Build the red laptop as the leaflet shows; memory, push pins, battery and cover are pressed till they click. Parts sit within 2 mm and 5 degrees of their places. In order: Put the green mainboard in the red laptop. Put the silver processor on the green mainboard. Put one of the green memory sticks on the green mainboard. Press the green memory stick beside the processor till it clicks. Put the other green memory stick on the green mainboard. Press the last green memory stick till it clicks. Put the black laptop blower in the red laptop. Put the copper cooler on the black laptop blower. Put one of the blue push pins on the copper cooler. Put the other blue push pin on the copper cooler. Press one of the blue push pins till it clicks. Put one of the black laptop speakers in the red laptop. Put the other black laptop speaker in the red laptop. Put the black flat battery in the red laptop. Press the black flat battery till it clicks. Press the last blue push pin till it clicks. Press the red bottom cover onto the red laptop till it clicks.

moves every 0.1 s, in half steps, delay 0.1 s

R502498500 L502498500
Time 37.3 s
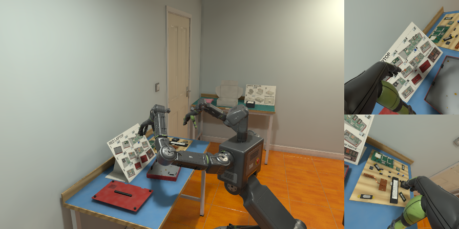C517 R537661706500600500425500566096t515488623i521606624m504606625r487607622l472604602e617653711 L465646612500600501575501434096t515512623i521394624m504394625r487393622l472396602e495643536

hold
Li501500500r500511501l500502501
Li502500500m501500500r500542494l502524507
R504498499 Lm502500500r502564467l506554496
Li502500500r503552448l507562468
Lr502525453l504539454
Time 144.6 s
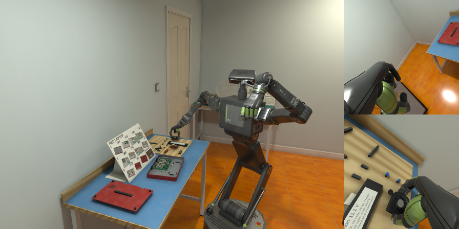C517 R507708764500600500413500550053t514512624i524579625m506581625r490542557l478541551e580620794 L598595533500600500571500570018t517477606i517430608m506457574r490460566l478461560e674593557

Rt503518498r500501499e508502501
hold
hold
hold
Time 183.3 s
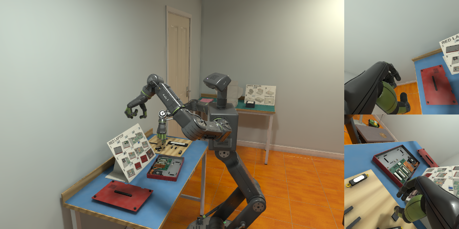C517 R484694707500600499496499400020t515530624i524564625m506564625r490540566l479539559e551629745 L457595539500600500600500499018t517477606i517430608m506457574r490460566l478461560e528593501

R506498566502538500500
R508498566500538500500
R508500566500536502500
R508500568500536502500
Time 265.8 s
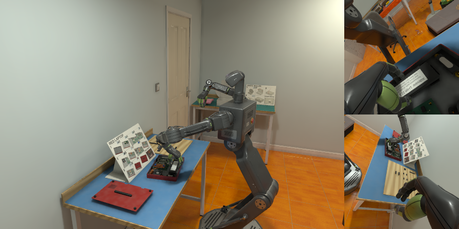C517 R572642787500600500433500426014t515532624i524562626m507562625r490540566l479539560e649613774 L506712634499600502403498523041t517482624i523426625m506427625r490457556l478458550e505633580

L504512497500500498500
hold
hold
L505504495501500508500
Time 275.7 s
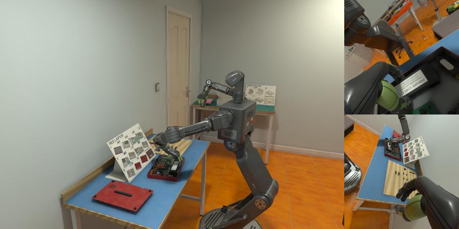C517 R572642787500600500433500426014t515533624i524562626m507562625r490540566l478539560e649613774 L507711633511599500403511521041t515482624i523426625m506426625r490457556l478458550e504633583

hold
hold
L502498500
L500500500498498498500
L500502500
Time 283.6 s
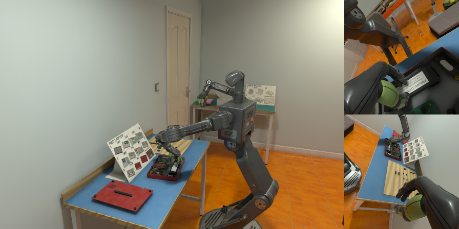C517 R572642787500600500433500426014t515532624i524562626m507562625r490540566l479539560e649613774 L506710633500600501402500521015t515471625i524442626m507438625r490460566l479461559e505631580

Lt500495500i500506499m500505500
Lt500495500m500505500
Lt500495500m500505500
Lt500495500m500505500
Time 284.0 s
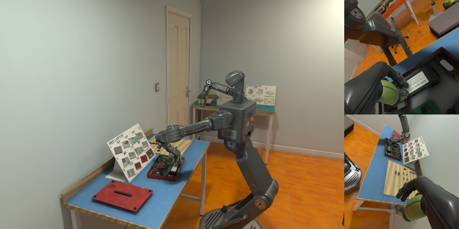C517 R572642787500600500433500426014t515533624i524562626m507562625r490540566l478539560e649613774 L506710633500600501402500521003t515465625i524449625m507444625r490460566l479461559e505631580

Lt500495500m500504500
L502502500t500495500m500503500
L502508500t500494498i499503500m499503499
L502510498t502478490i497511496m499511494r500500498l500500498
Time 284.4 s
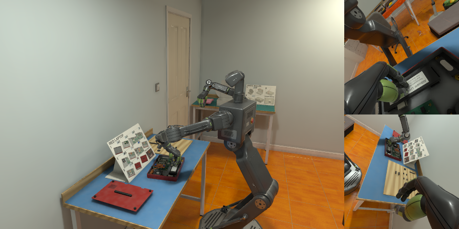C517 R572642787500600500433500426014t515532624i524562626m507562625r490540566l479539560e649613774 L506710633500600501402500521000t515460625i524449625m507449625r490460566l479461559e505631580

L500508498t505462478i494519490m498519488r500500497
L500508498t508454466i492524485m497523483l501500497
Lt507456468i492523486m496522485r500500497
Lr500500497l501499498
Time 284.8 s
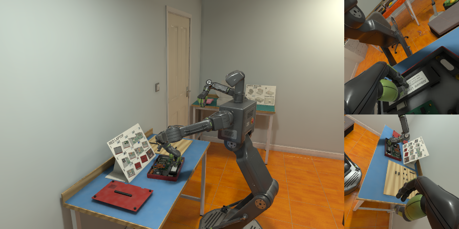C517 R572642787499600500433500426014t515532624i524562626m507562625r490540566l478539560e649613774 L506711633500600501402500521000t515452622i524451625m506452624r490460563l479461557e505632580

Lt508461470l500500498
Lt506467479i494519490m498516489r500500497l500500498
Lt505469481i494518491m499515490l500500498
Lt505470482i494517491m499514491r500499498l500499498
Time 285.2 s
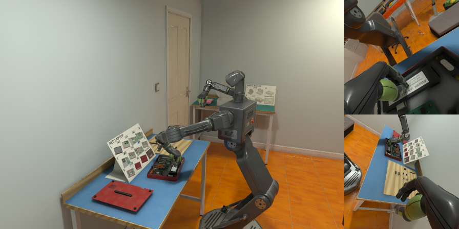C517 R572642787500600500433500426014t515532624i524562626m507562625r490540566l479539560e649613774 L506711633500600501402500521000t515452622i524451625m506453623r490460560l479460554e505632580

Lt504475487i495515493m499512493r500499497l500499498
L500512498t502481489i496512495m499509495l500499498
L497516496t501486492i497508496m499506496r500499497l500499498
L497522494t499493496i498504499m498503499l500499498
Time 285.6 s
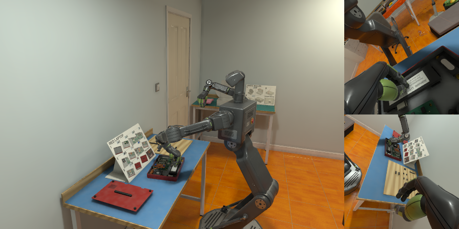C517 R572642788500600500433500426014t515532624i524562626m507562625r490540566l479539560e649613774 L506711634500600501402500521000t517453622i525451625m508452624r490459557l478459552e505632581

L497528494t499490495i498505498m497503498r500499498l500499498
L495532495500502502500t500499499i499500500m500499501r500499498l500499498
L495536495t499503500i501497501m500497502l500499499
Lm500497502r499499502l501501502
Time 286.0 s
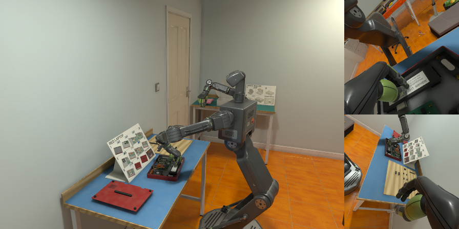C517 R573642787499600500433500426014t515532624i524562626m507562625r490540566l479539560e649613774 L507712633500600500402500521000t515454622i524453625m504453624r490458554l478458549e505632581

L493538497r499500504l501502503
L493532497m500497502r500501504l501502504
L493524497i502496502m500496502r500501503
L495518497t499501500l500500502
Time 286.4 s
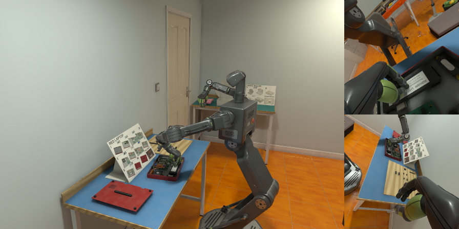C517 R573642787499600500433500426014t515532624i524562626m507562625r490540566l478539560e649613774 L507712633500600500402500521000t514456622i524453625m504453624r490458558l478459552e505632581

L495510497t498501499i502496501r500500502
L497508496
hold
L499506496m499497502
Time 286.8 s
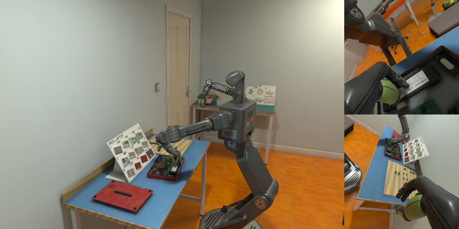C517 R572642787500600500433500426014t515533624i524562626m507562625r490540566l478539560e649613774 L506712634500600500402500522000t514457621i525452625m504451624r490458560l478459554e505632581

hold
hold
L499494496
L499474496
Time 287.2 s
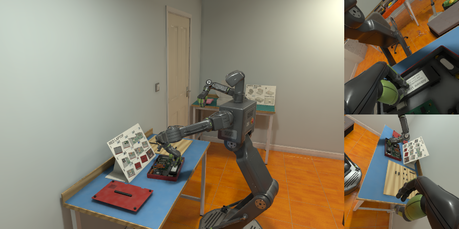C517 R572642787500600500433500426014t515532624i524562626m507562625r490540566l479539560e649613774 L506711633500600501402500521000t513457621i525452625m504450625r490458560l478459554e505632580

L500454498
L502444498
L502456498t503481491i498506497m499510494l501501501
L502478498t506465478i496514492m498518487r500500499l501500500e498486500
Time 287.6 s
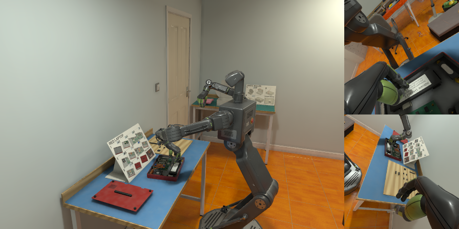C517 R572642787500600500433500426014t515532624i524562626m507562625r490540566l479539560e649613774 L506702633500600501402499521000t512456620i525454624m502450626r490458560l478460554e505629578

Lt507463475i495515491m500519486r500499497l500499498
Lt504475484i498511493m500514491l500499498
Lt502484490i503507497m497509496
Lt503486491i505502500m494509496l500500499
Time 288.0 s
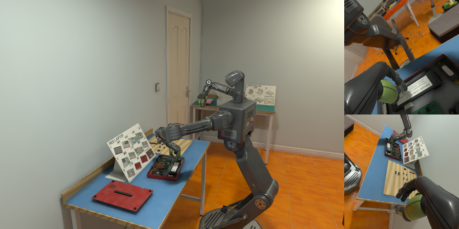C517 R572642787500600500433500426014t515532624i524562626m507562625r490540566l478539560e649613774 L506701633500600501402500521000t511450618i520456622m507446627r490458558l478459553e505627578

Lt501502499i506487505m496511489
Lt497531507i504459507m502514474r500500502l501501501
Lt497557509i497444502m501506462r500500504l500500502
Lt493565505i495453497m500498462r500501505l501502506
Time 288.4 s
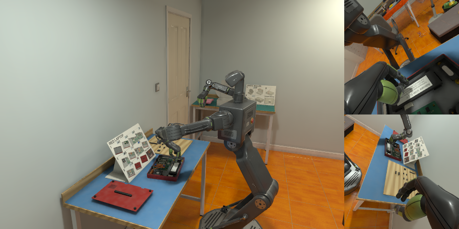C517 R572642787500600500433500426014t515532624i524562626m507562625r490540566l478539560e649613774 L506701633500600501402500521000t516455618i528432629m505458611r490458559l478459553e505627578

Lt499545499i494475495m499493475r500501503l500500504
Lt503519497i496487496m501496490r500500502l500500503
Lt502508498m501499497r500500502l500500502
Lt502503500i496494498l501501502
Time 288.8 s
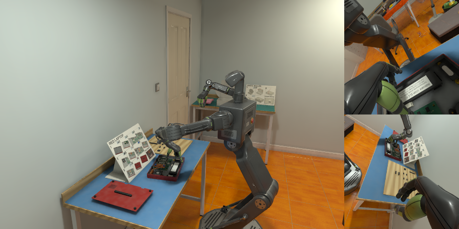C517 R572642787500600500433500426014t515532624i524562626m507562625r490540566l478539560e649613774 L506701633500600501402500521070t513511622i521397625m504454577r490458563l478460557e505627578

Li496498499m501501498
Lr500501501
Lr500501501 B500502501
Lt501499500 B502510506
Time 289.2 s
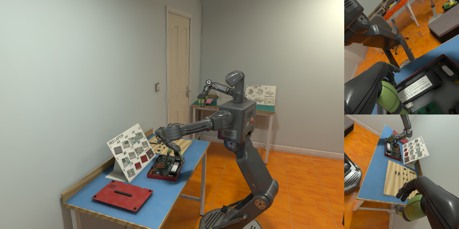C517 R572642787500600500433500426014t515532624i524562626m507562625r490540566l479539560e649613774 L506701633500600501402500521074t514514622i517393624m505455575r490459565l479461559e505627577

Li499501500r500501501 B504521512
Lm501501500 B506533519
Lt501499501m501501499 B508543525
B509551530
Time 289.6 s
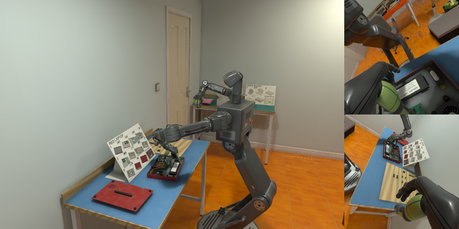C517 R559642779499600500436499423014t515532624i524562626m507562625r490540566l479539560e639613769 L500701622499600500402499517072t515513622i516395624m506456575r490460566l479461559e502627568

B510557533
B510560535
B510561535
B509559534
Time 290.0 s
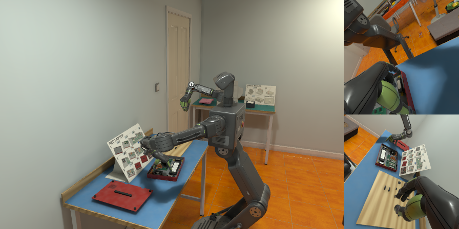C517 R524642750500600500445500416014t515533624i524562626m507562625r490540566l478539560e603613749 L483701587500600501400500506072t515512623i516394624m506456574r490460566l479461559e491627532

B509555532
B508548529
B507540524
B505530518
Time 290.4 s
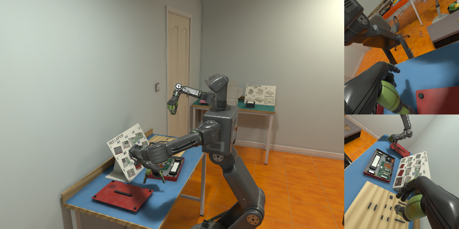C517 R500641724500600500453500412014t515533624i524562626m507562625r490540566l479539560e579613731 L473702559500600501400500497072t516512623i516394624m506456574r490460566l479461559e486627506

B503518511
hold
hold
hold
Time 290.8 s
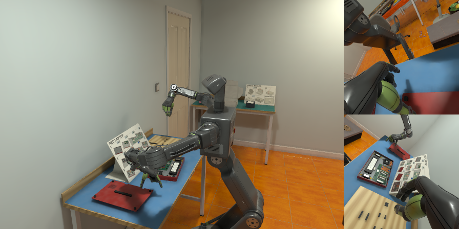C517 R496641719500600500455500411014t515533624i524562626m507562625r490540566l478539560e574613727 L472701553500600501400500495072t516512623i516394624m506456574r490460566l479461559e486627500

hold
hold
hold
hold
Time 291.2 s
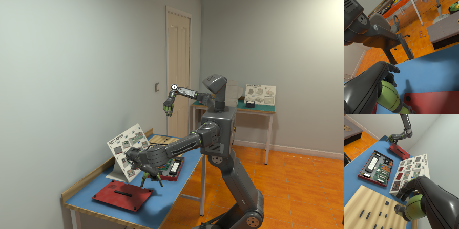C517 R496642720500600500454500411014t515532624i524562626m507562625r490540566l479539560e574613727 L472701554500600501400500495072t515512623i516394624m506456574r490460566l479461559e486627501

L502498500
hold
hold
hold
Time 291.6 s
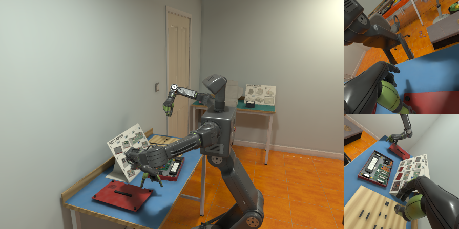C517 R496642720500600500454500411014t515532624i524562626m507562625r490540566l479539560e574613727 L472701554500600501400500495072t515512623i516394624m506456574r490460566l479461559e486627500

hold
hold
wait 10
R502508490497508496500 L493490497500492500500t499485501i499517500
R503518481497516492500 L481482497500484500500t499484500i499518497
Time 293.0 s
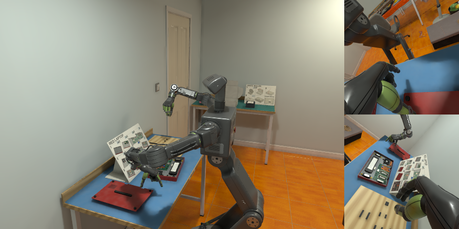C517 R496642720500600500454500411014t515532624i524562626m507562625r490540566l479539560e574614727 L472701554500600501400500495071t515512623i516395624m506456574r490460566l479461559e486627500

R502524475495524491500 L471480496500476500500t500486498i500516494
R503524469492528489500 L465482495500472500500t500491493i501514484
R505524465490532489500 L461486496500468500500t501488485i501512487
R505526463490534489500 L457488496500466500500t501490485i501510490
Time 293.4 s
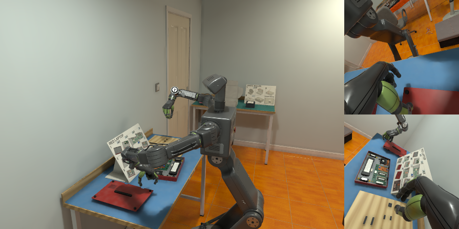C517 R497647714507600494439500421014t515533624i524562626m507562625r490540566l478539560e579615728 L465697553500600501403500477039t515493620i516420613m506456574r490460566l479461559e486626500

R505530463488534488500 L457492496500464500500t501489489i501509497
R505534465486534490500 L457494496500464500500t501489495i501506499
R505538465486534490500 L457496494500466500500t501490498i501505500
R505548465487534492500 L457496494500466502500t500497499
